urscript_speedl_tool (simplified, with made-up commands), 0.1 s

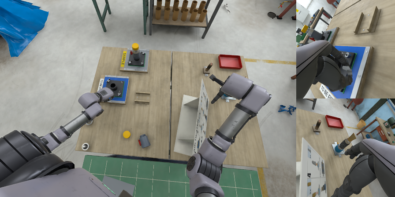R 367 606 251, -4 99 -13, 80 11 59, 96, tips 15 -12 123, 26 105 124, 5 106 125, -16 106 122, -40 102 103. L -266 845 328, -14 98 12, -69 -1 -73, 5, tips 14 -32 124, 22 -59 125, 5 -45 63, -12 -42 56, -28 -40 51. Base. Camera 924, 0 93 36, 100 0 0

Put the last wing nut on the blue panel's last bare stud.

right: speedl(in_tool([0.000, 0.000, 0.000, 0.00, 0.00, 0.00]), a=5)
right: rq_move(0)
right: set_thumb([0.000, 0.000, 0.000])
right: set_index([0.000, 0.000, 0.000])
right: set_middle([0.000, 0.000, 0.000])
right: set_ring([0.000, 0.000, 0.000])
right: set_little([0.000, 0.000, 0.000])
left: speedl(in_tool([-0.025, -0.099, -0.044, 0.17, -0.67, -0.17]), a=5)
left: rq_move(255)
left: set_thumb([0.000, 0.000, 0.000])
left: set_index([0.000, 0.000, 0.000])
left: set_middle([0.000, 0.000, 0.000])
left: set_ring([0.000, 0.000, 0.000])
left: set_little([0.000, 0.000, 0.000])
set_base([0.000, 0.000, 0.00])
